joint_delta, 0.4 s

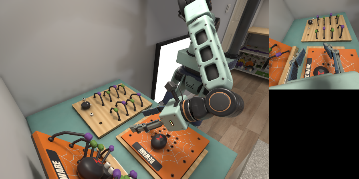R joints -15 65 37 74 101 -91 140, 600 157 91, 28 -72 -64, -93 -37 0, 80. Torso joints 417. Camera 848 439 486, -50 -66 -57, -80 60 2

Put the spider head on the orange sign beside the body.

R678379482771307731458500
